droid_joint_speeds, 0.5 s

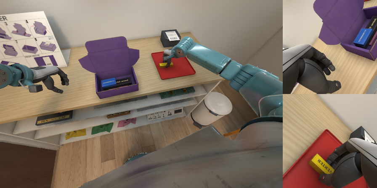R joints 49 50 -44 83 38 -58 38, 605 -391 19, 0 0 -100, 98 -19 0, 19, tips 15 29 124, 21 63 125, 4 63 125. L joints 52 35 -34 110 47 -85 16, 544 176 146, 0 0 -100, -88 47 0, 26, tips 15 -26 125, 21 -67 125, 4 -67 126. Torso joints 248. Base. Camera 156 -27 528, 49 -21 -84, -39 -92 0

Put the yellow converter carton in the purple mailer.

[0.05, 0.08, 0.05, 0.21, 0.05, -0.20, 0.05, 0.96, 0.000, 0.000, 0.000, 0.000, 0.000, 0.000, 0.000, -0.002, 0.000, 0.00, 0.00, 0.00, 0.00, 0.00, 0.00, 0.00, 0.73, 0.000, 0.000, 0.000, 0.000, 0.000, 0.000, 0.000, 0.000, 0.000, 0.000, 0.000, 0.000, 0.000]
